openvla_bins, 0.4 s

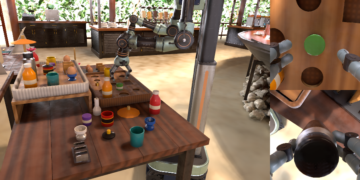R -69 -336 1639, -26 93 26, -85 -34 39, 47, tips 0 -32 145, 12 32 146, -12 32 146. L -91 -77 1228, -13 81 57, 92 -11 37, 69, tips 0 43 145, 12 -43 147, -12 -42 147. Base. Camera 1259, 3 -93 -37

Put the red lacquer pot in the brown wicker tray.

171 127 87 131 91 95 65 128 128 128 128 128 128 128 128 128 142 128 66 133 84 113 141 128 128 128 128 128 128 128 128 128 128 128 128
